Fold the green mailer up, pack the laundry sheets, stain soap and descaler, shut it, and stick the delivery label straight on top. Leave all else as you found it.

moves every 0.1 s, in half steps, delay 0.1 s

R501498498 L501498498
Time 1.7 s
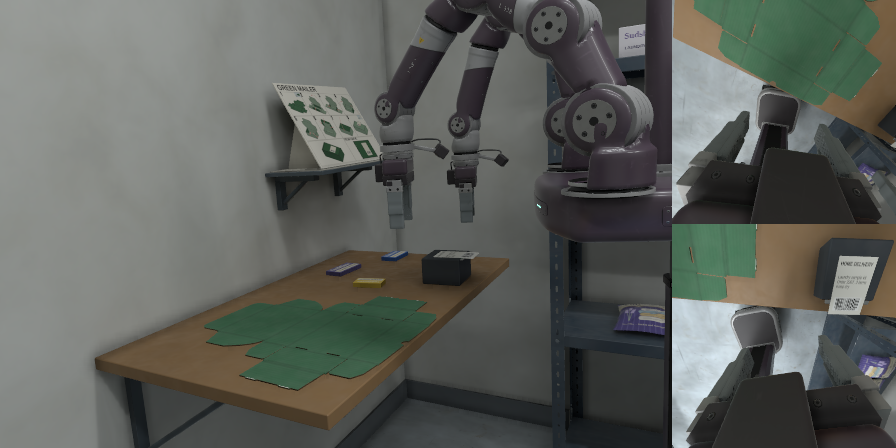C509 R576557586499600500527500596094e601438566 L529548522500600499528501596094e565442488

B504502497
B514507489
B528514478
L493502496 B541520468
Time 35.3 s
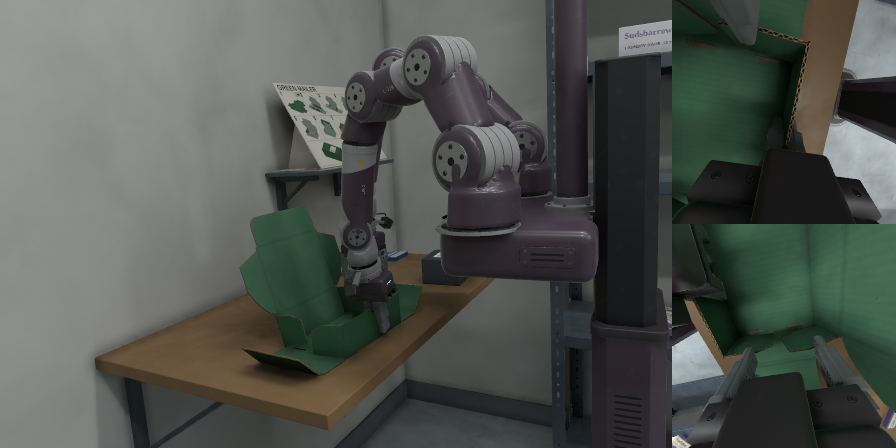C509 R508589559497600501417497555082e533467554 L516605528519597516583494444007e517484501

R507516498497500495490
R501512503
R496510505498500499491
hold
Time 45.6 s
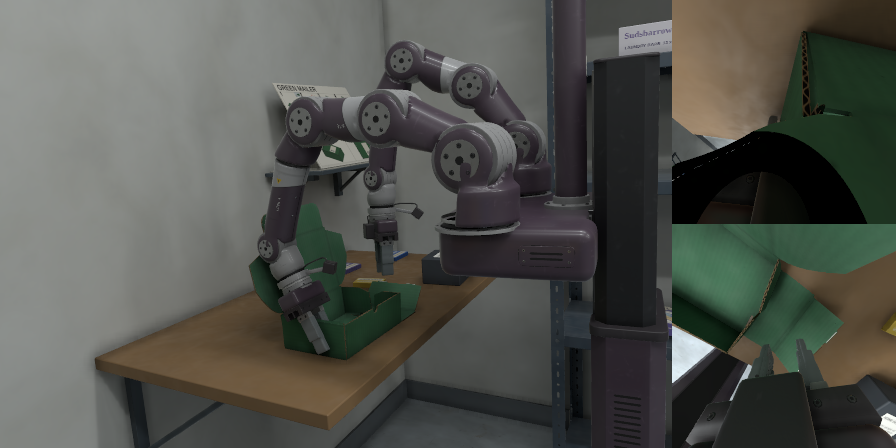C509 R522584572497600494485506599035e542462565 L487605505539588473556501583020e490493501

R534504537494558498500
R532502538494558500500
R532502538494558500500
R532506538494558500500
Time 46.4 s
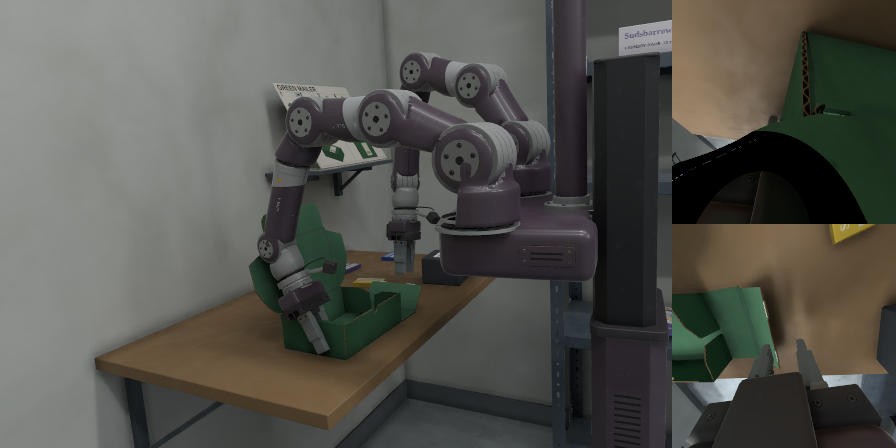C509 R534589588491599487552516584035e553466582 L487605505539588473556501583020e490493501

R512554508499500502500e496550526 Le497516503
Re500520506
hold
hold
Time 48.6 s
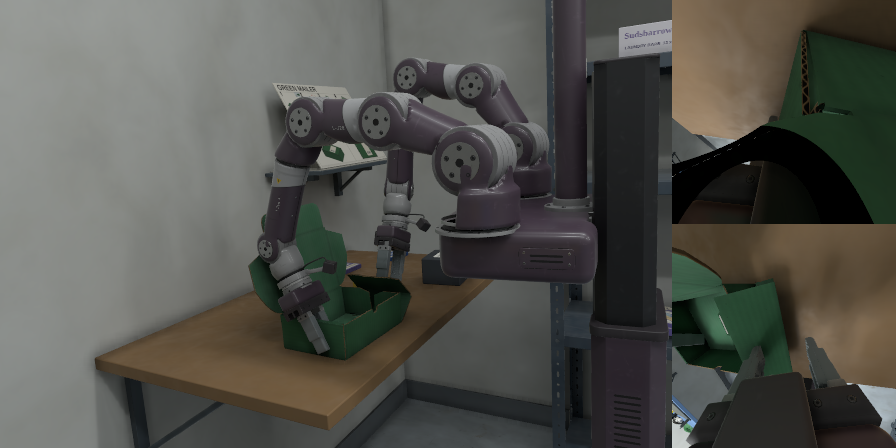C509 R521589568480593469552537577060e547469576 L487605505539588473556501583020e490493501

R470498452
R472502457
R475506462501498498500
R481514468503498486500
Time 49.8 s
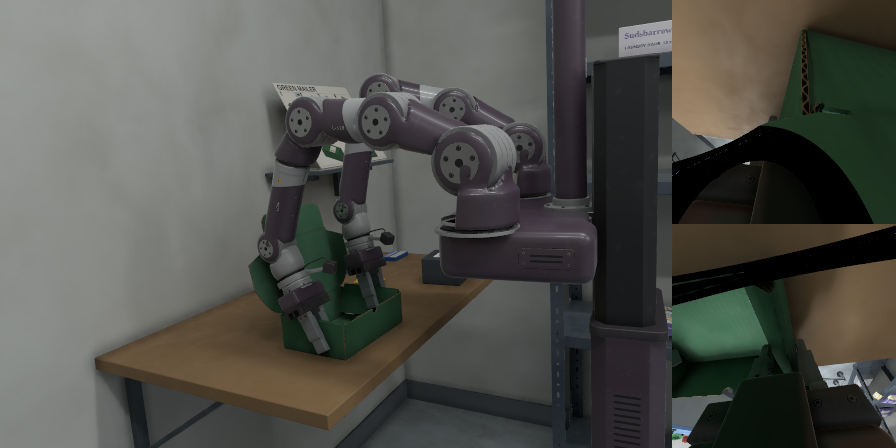C509 R515599551524594477557506582034e525480559 L487605505539588473556501583020e490493502

R524510504488496473492
R520510503491498482500
R515510501496500492479
hold
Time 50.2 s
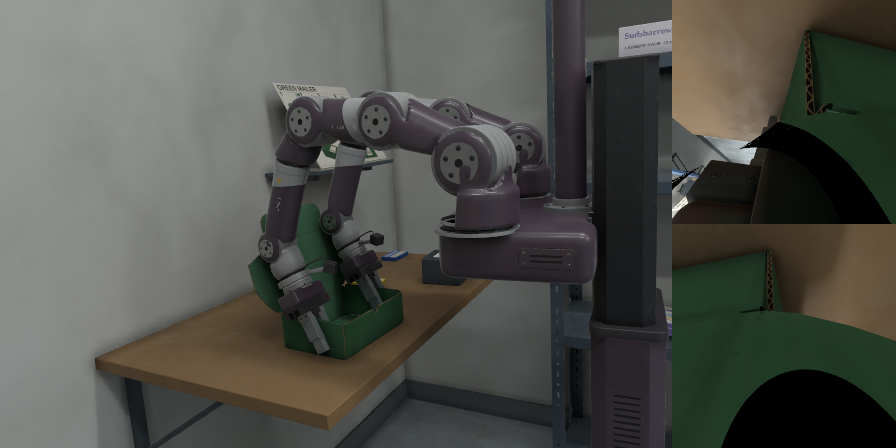C509 R517600552540588473555501583021e522488561 L487605505538588473556501583020e490492502

R507506498
hold
hold
hold
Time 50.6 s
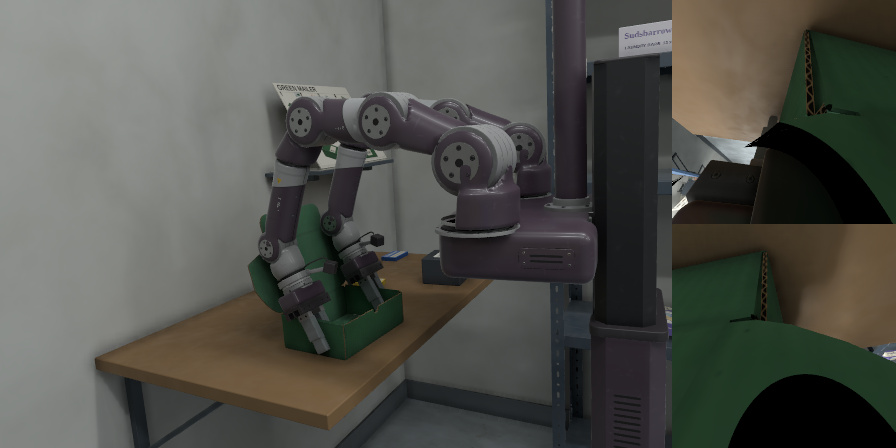C509 R518600552541587472556501583014e522489561 L487605505539588473556501583020e490493502

hold
hold
hold
R507506498501498498507
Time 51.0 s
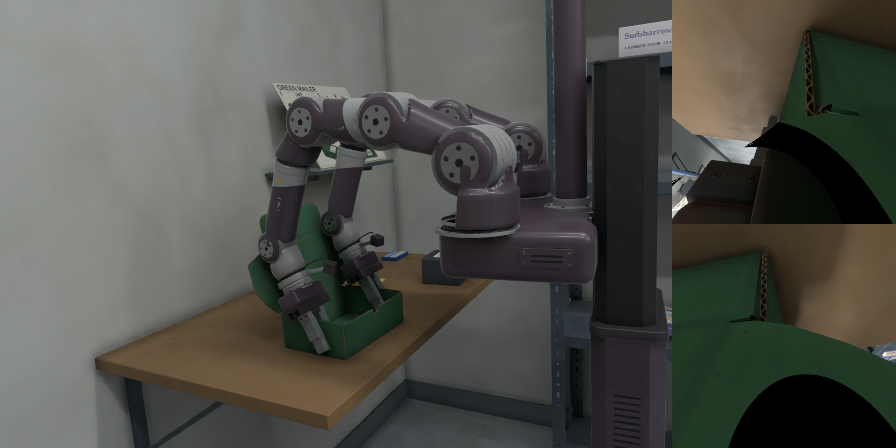C509 R518601552541587472556500583013e522489561 L487605505539588473556501583020e490493502

R507510498
R507514498
R507520498
R505524497
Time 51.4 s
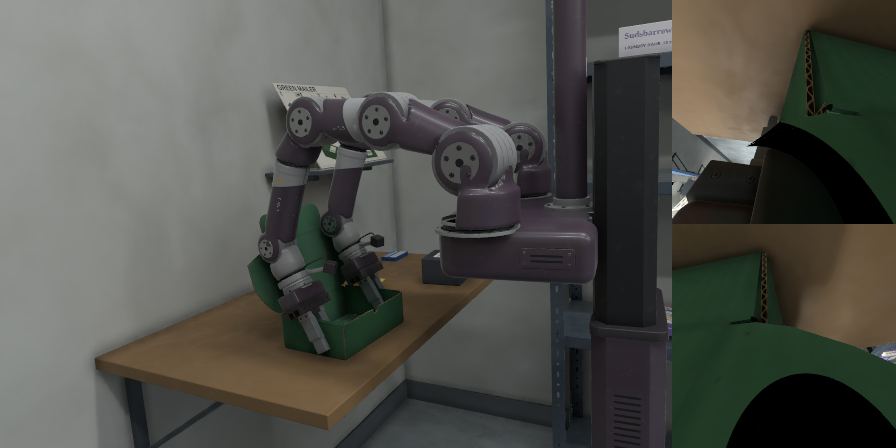C509 R518601552541587473556500583015e522489561 L487605505539588473556501583020e490493502

R505524497
R505526497
R508526496
R508524494
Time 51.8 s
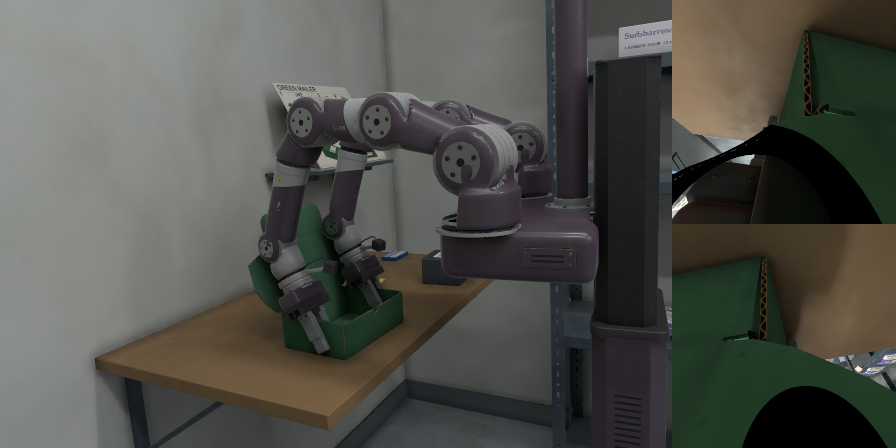C509 R518603552539589474555500583015e522490561 L487605505539588473556501583020e490493502

R508522494493500489510
R511520493493502489503
R510518495
hold
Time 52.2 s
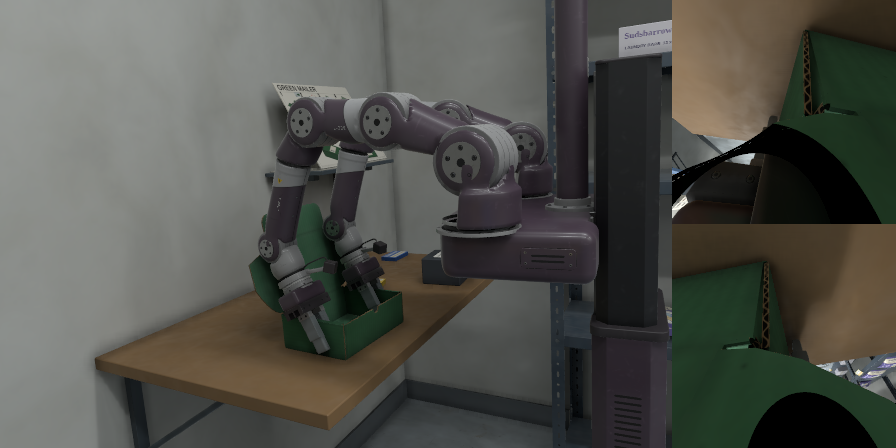C509 R517605553537589475555500583024e521491560 L487605505539588473556501583020e490493502

hold
hold
hold
R511474493504500506528 L504468495512498515525
R510434495519500525500 L504428495526498534500
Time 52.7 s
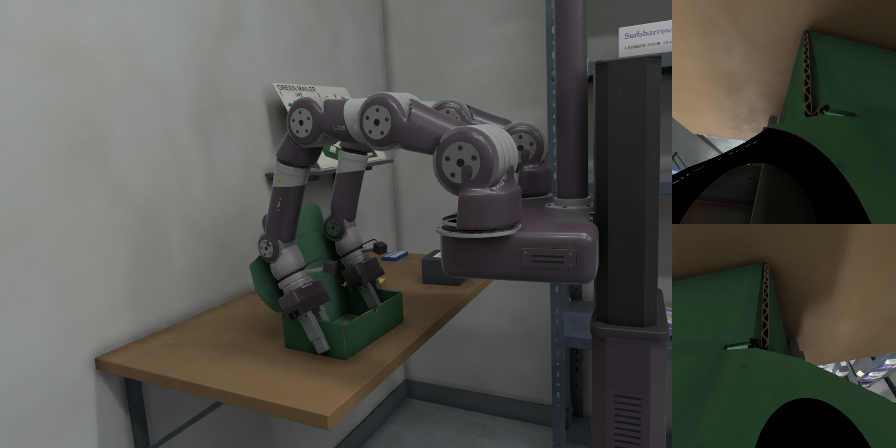C509 R517605553537590476556500583018e522491560 L487605505539588473556501583020e490493502

R508400496527498539500 L504398495533498545500
R513394500528498541525 L511396487530498544525
R520410515521498532500 L511416468520494530500
R528432535513496519500 L510438446508490513500
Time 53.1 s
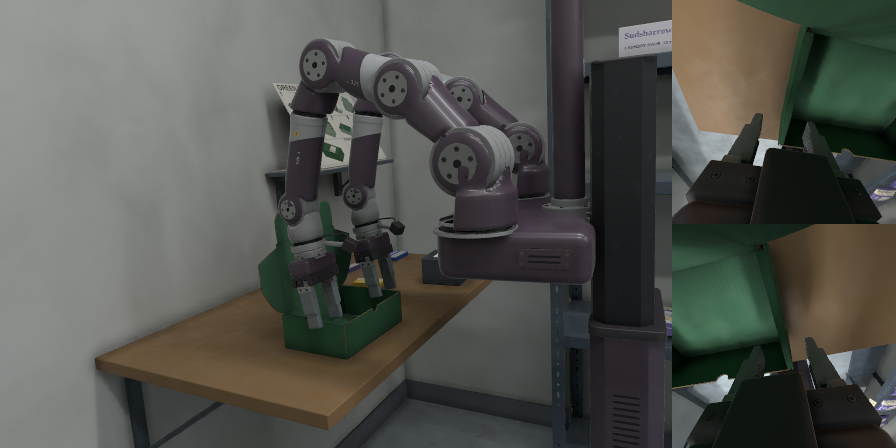C509 R519588552513599492555500583071e533466553 L488588503512599492555500583071e501466493

R546458558502492501500 L510460419496488494500
R562476574493490489500 L514474408487486481500
R572484581491488484500 L512488434489490484500
R570486574491488484500 L507496473
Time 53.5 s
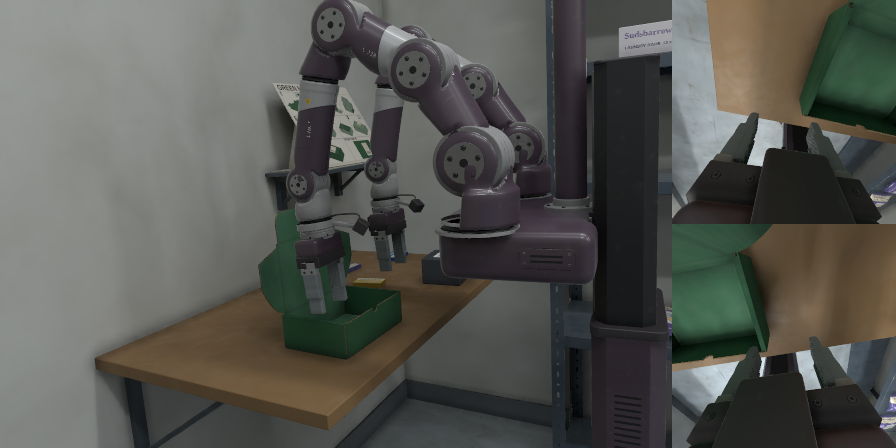C509 R527578563507600495551500586071e544455558 L491578489512599494548500588070e505456481

R549490550496494488500
R521496520498498493500
hold
R501500498
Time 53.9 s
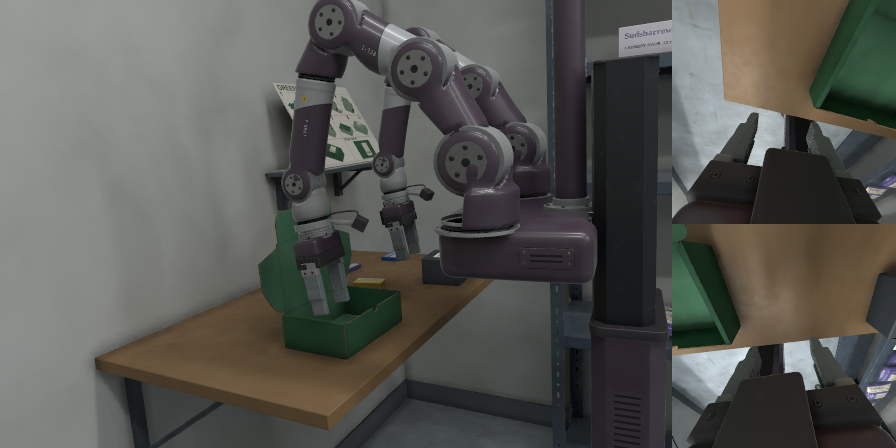C509 R537576574515599491547501588071e549455567 L492577486515599492547500588070e505456479

hold
hold
hold
R504500499
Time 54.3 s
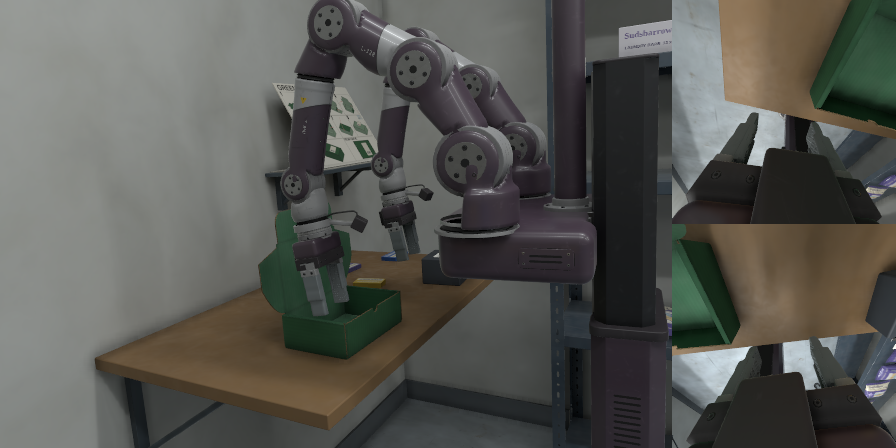C509 R537576573516598492547500589071e549455567 L491578485515599492547500588070e504456479

hold
hold
hold
B500497501
B500488504
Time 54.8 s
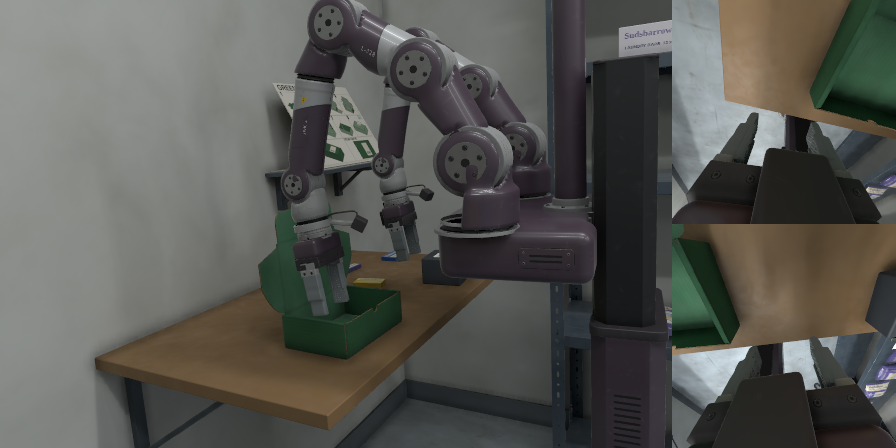C509 R537576574516598492546500589071e549455567 L491578485515599492547500588070e504456479

B500474510
B499461515
B499449519
B500441522
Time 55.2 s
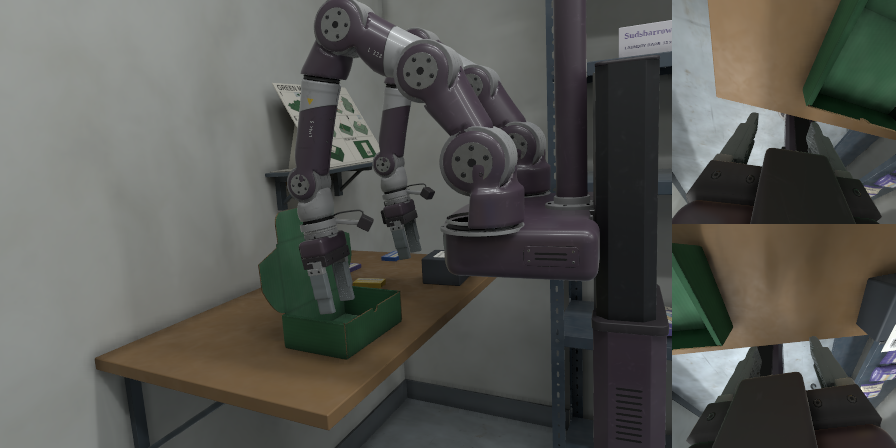C509 R539576580516598492544500590071e551455574 L496578490515599492545500589070e509456486

B500436524
B500435525
B500436524
B500440523
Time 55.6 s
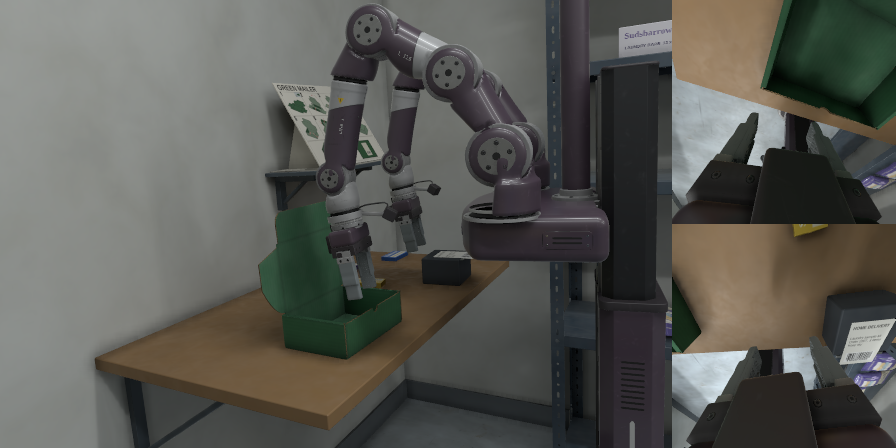C509 R545576600516598493538500592071e558455594 L508578508516599493539500592070e521456503

B499448520
R501498498 B499459516
B500472510
B500485505
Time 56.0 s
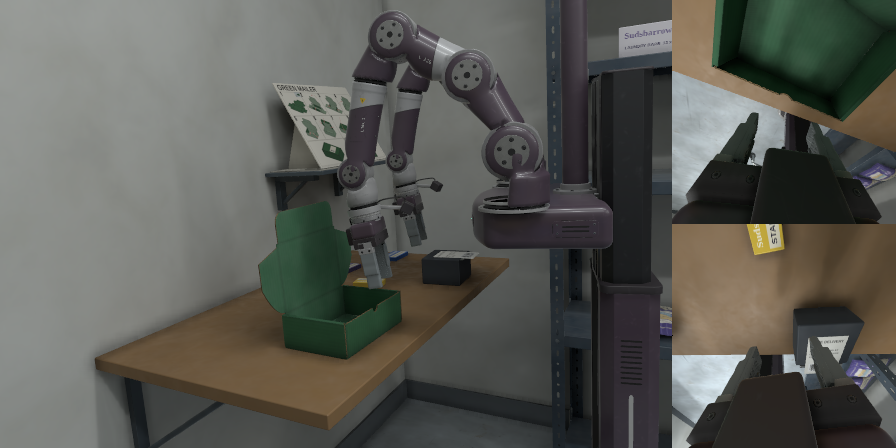C509 R550576618517598494533501594071e562455612 L518577524516599493533501594070e531456519

hold
hold
hold
hold
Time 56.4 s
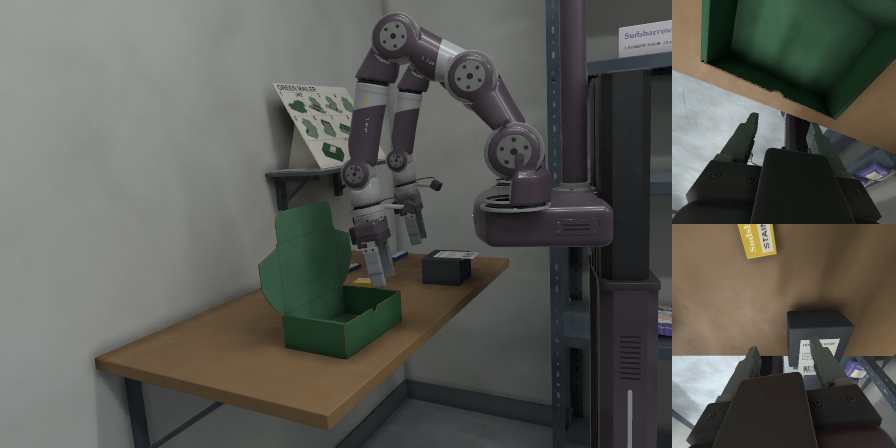C509 R549576619517598494532500595071e562455615 L518578525516599494532500595070e532456521

hold
hold
hold
hold
